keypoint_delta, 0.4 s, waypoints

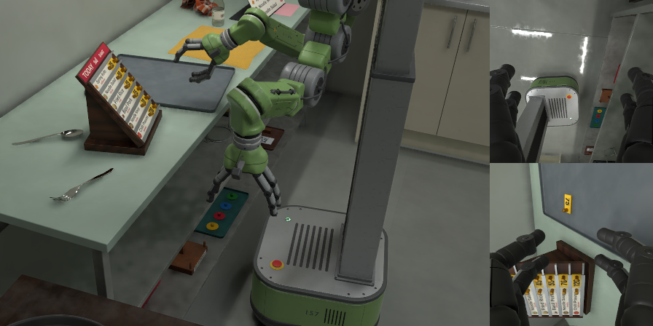R -146 803 1724, -79 61 10, 61 79 -5, 60, tips 18 -38 147, 18 38 146, -18 38 147, -18 -38 147. L 32 837 1105, 0 100 0, -96 0 28, 126, tips 18 74 147, 18 -74 147, -18 -74 147, -18 74 147. Base. Camera 927, 2 56 83, 100 -4 0

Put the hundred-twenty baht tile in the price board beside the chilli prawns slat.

done
